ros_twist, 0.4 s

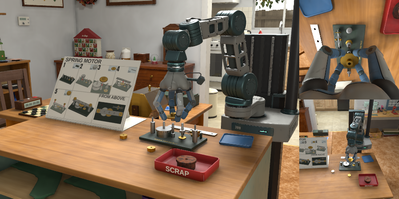R 569 -129 98, 0 0 -100, 66 -75 0, 48, tips 0 -27 156, 29 0 157, 0 40 157, -38 0 157. Base. Camera 1602 385 423, -84 -50 -23, -51 86 -1

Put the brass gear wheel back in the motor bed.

twist: {linear: {x: 0.000, y: -0.002, z: -0.011}, angular: {x: 0.00, y: 0.00, z: 0.00}}
gripper: {position: 0.033}
thumb: {thumb_x: 0.000, thumb_y: 0.000, thumb_z: 0.000}
index: {index_x: 0.000, index_y: 0.000, index_z: 0.000}
middle: {middle_x: 0.000, middle_y: 0.000, middle_z: 0.000}
ring: {ring_x: 0.000, ring_y: 0.000, ring_z: 0.000}
cmd_vel: {linear: {x: 0.000, y: 0.000}, angular: {z: 0.000}}
